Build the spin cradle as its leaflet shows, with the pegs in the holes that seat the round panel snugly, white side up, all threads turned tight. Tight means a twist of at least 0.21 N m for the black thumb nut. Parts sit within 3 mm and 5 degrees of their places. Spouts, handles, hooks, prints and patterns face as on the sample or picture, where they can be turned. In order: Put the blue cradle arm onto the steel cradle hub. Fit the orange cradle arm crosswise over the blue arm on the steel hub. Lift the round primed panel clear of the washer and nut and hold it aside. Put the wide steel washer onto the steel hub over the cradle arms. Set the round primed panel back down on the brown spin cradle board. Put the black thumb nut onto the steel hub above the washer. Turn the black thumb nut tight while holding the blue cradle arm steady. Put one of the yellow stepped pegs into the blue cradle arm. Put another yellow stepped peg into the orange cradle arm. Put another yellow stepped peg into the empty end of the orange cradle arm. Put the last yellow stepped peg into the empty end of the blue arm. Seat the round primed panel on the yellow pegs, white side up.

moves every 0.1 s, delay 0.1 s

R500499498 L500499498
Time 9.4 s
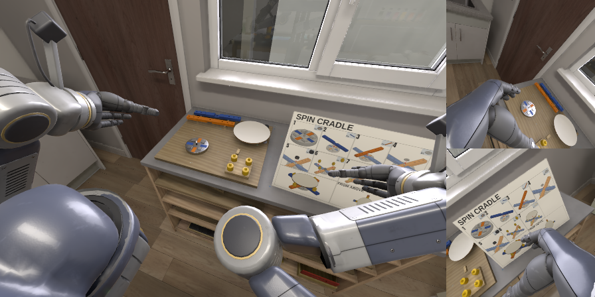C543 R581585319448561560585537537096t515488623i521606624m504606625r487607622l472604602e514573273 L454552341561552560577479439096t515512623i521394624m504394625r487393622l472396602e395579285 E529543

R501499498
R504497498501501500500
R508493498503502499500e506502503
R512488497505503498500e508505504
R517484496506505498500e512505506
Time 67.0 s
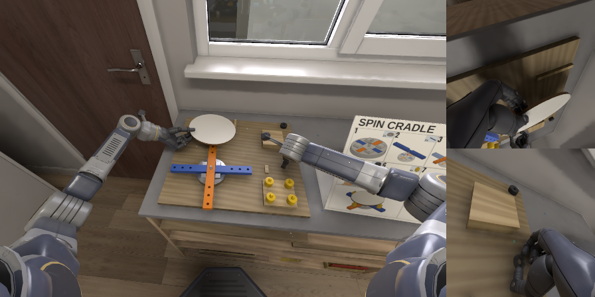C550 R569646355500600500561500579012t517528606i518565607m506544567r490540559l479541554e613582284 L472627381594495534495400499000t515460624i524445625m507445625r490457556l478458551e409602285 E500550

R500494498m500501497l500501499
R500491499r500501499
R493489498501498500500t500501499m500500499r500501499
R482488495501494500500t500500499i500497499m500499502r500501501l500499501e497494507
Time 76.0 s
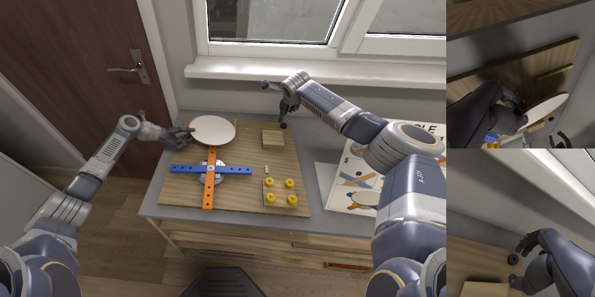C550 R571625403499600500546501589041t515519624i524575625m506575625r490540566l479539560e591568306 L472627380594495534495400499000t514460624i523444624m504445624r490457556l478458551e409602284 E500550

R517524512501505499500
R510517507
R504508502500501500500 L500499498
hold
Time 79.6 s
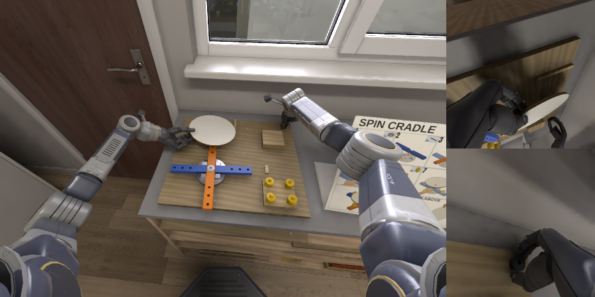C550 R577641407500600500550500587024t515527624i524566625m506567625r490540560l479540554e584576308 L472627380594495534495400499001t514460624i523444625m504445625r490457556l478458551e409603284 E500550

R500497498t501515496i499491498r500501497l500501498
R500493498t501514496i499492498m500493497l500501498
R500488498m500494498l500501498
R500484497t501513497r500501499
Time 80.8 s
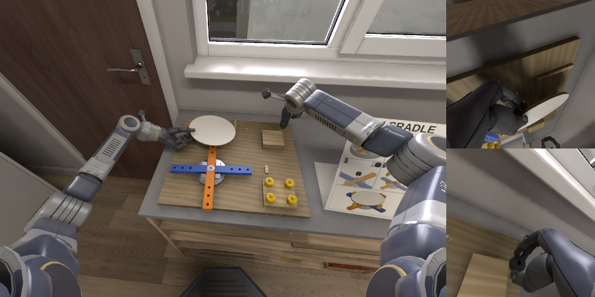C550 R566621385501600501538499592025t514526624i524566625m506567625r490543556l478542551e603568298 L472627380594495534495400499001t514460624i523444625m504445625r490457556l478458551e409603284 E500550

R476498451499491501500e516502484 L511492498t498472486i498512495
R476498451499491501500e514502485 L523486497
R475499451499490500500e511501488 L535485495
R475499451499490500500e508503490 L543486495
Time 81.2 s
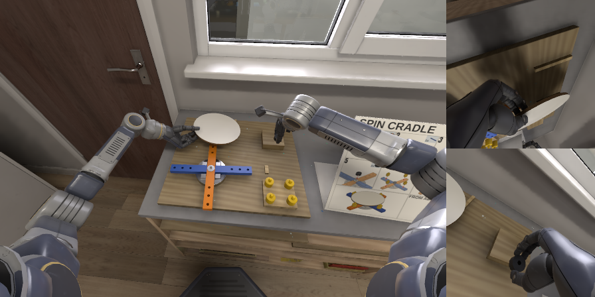C550 R555620364500600501525499597025t514526624i524566625m506567625r490543556l478542551e611569290 L479623380594495534495400499001t514460624i523445624m504445625r490457556l478458551e410602285 E500550

R475498451499491500500e507501492 L548491494
R475498451500491500500e505501494 L551496494
R476499451500491500500e503502496 L552499494e517498514
R477499453499491500500e500503499 L551499494e519496516
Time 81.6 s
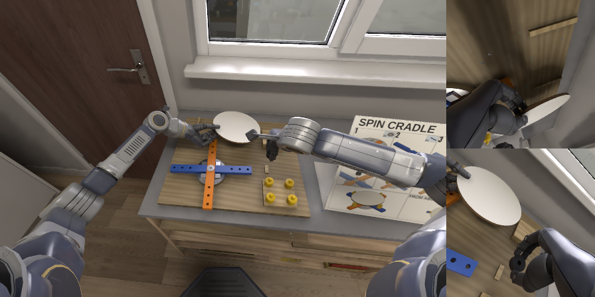C550 R543619340500600501509499600025t514526624i524566625m506567625r490543556l478542551e615569285 L503620377594495534495400499000t513460624i523445624m504445625r490457556l478458551e416601291 E500550

R479498460499492500500e498502502 L551499494e522497516
R483499469499494500500e497502504 L550501494e525497516
R491499483t503513497e498501503 L547506495e526498514
Re500500501 L543511495e527500512
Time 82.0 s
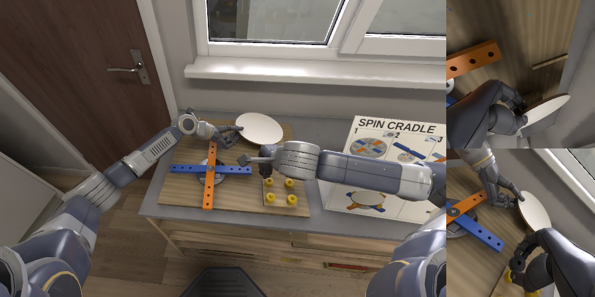C550 R536619327500600500500500600025t514526624i524566625m506567625r490543556l478542551e614570286 L523621376594495534495400499000t513460624i523445624m504445625r490457556l478458551e423600296 E500550

L534515495e523503507
L522516495500500501500e517503504
Rt501509498i499495499m500497499 L510512497498500506500e511494508
L502508498496500511500e508483514
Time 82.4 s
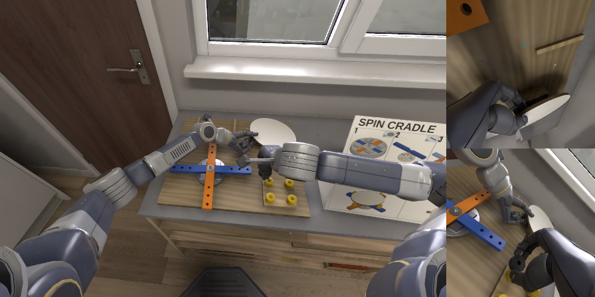C550 R536619327500600500501500600025t516526624i524566625m506567625r490543556l478542551e614570286 L536628374594497534497400499000t513460624i523445624m504445625r490457556l478458551e433601300 E500550

L499505499495500514500
L499506499494500516500
L500506499494500516500t500473487m501514493
L500505499494500516500t500479491i498508497m501511495
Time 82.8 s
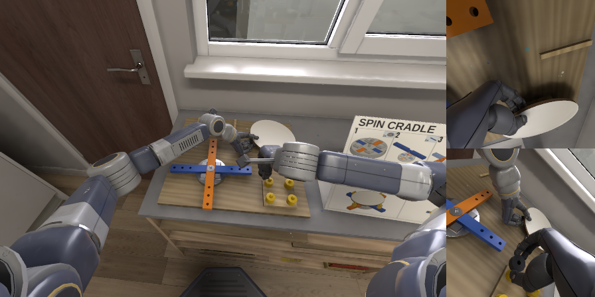C550 R536619327500600500501500600026t516526624i524567626m506567625r490543556l478542551e614570286 L537633374591524533522403508000t513459624i524444625m505444625r490457556l478458551e439590308 E500550

L500504499495500516500t500493498i499504499m500504498
L500503499495500516500t500502500i500500499m498500499
L501502499495500514500t500503500i500500499m499499499
L501500499496500511500t499504500i500499499m499498499
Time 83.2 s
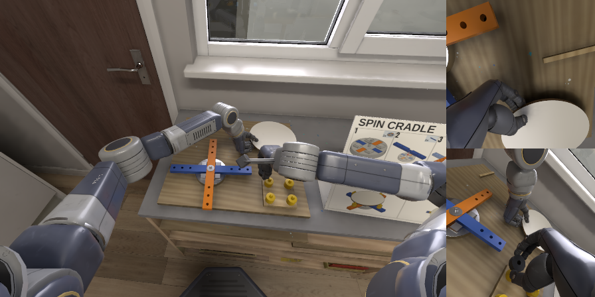C550 R536619327500600500501500600026t516526624i524567626m506567625r490543556l478542551e614570286 L537635374584544530542410515004t513461624i524442625m504442626r490457556l478458551e446583311 E500550

L500499499497500510500t500504500i500497500m499496500
L498499499497500508500t501508500i500494500m501494500r500501502l501502502
Rt500509498 L496499498498500505500t502507500i500493500m502496500r500502506l501503503
L493499496i500496501m502499500r500501504l500501504
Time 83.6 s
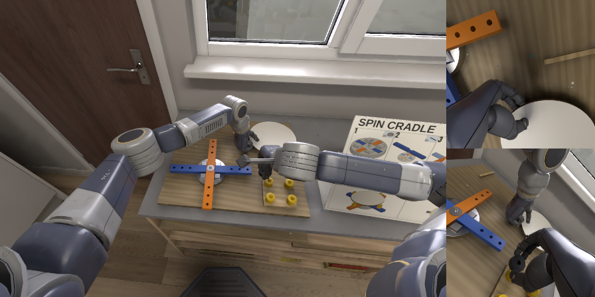C550 R536619327500600500501500600026t515526624i524567626m506567625r490543556l478542551e614570286 L536636374577557528554418520017t513469624i524436625m505436625r490458558l479460553e454578313 E500550

L489498495t501501501i500500501r500501503l500501503
L485497494i500502500r500500502e483499500
L485493494l500500502e482497500
L486486494t501500500r500500502e484495501
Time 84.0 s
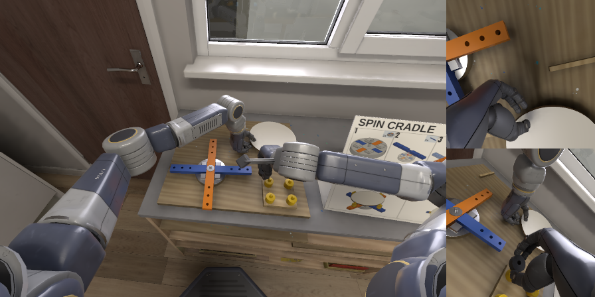C550 R536619327500600500501500600026t515526624i524566626m506567625r490543556l478542551e614570286 L531634372577557528554418519018t514470625i524436625m506437625r490459562l478461556e448577313 E500550

L488474495r500500502l501500502e485490501
L490463496r500500502l501500502e488485502
L492457496r500500502e491481503
L494457496l500500502e494480503
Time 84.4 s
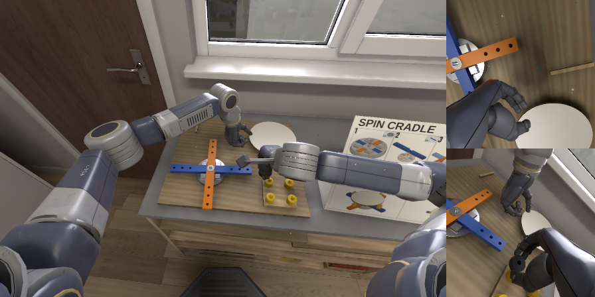C550 R536619327500600500501500600026t515526624i524566626m506567625r490543556l478542551e614570286 L526620370577557528554418519018t515470625i524437625m506437625r490459565l479461558e442571314 E500550

L496464498r500501501e498484502
L499475498r500501501e500488501
L500487499
hold
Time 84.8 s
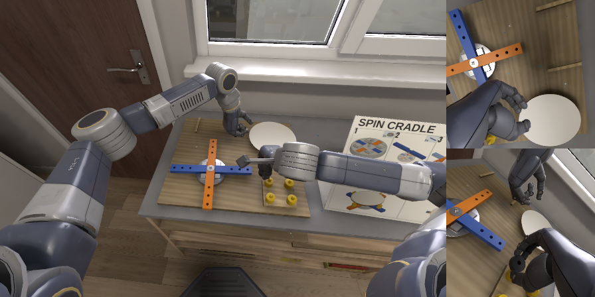C550 R536619327500600500501500600026t515526624i524566626m506567625r490543556l478542551e614570286 L526609370577557528554418519018t515470625i524437625m506437625r490460566l479461560e441566315 E500550

hold
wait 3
L499500498
hold
hold
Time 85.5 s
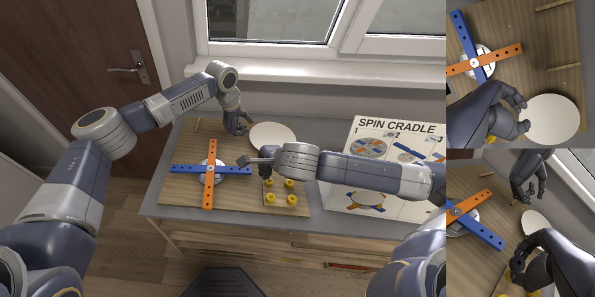C550 R536619327500600500501500600026t515526624i524566626m506567625r490543556l478542551e614570286 L526608370577557528554418519018t515470625i524437625m506437625r490460566l479461560e441566315 E500550

L498499499
hold
hold
Lt500504501i500494502m500503498
Lt500517502i498480503m499514485
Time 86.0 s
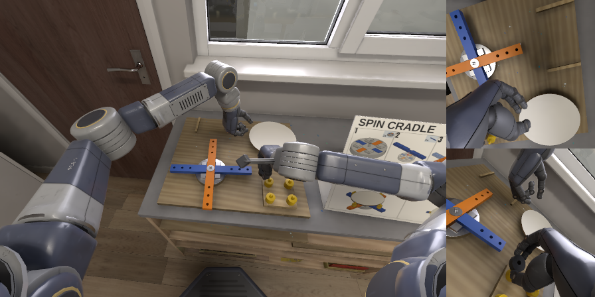C550 R536619327500600500501500600026t515526624i524566626m506567625r490543556l478542551e614570286 L525608370577557528554418520018t515470625i524437625m506437625r490460566l479461560e441566315 E500550

Lt500531501i496467501m499518468
Lt500536498i493466497m500515458
Lt500527496i494477495m501507468
Li495490497m501502485
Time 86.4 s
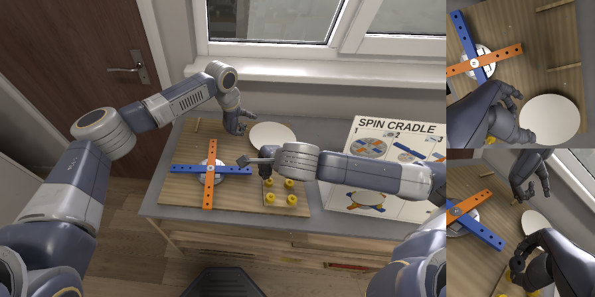C550 R536619327500600500501500600026t515526624i524566626m506567625r490543556l478542551e614570286 L525608370577558528554418520060t515503625i519400626m505457587r490460566l479461560e440566315 E500550

Lm501501494
Rm501495498 Lm500499496
hold
L498500498501501500500t500490501i500504501m500499498
